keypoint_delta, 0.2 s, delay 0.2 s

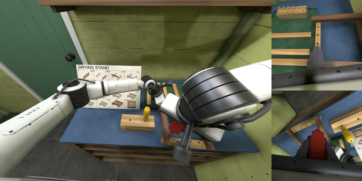R 160 335 155, 21 94 28, -77 -2 64, 42. L 221 481 347, 63 77 4, 5 1 -100, 0. Base. Head 5 45. Camera 1358, 0 70 71, 100 0 0

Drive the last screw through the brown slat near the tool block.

R503514504492502497508505485 L500510499495503494494504503
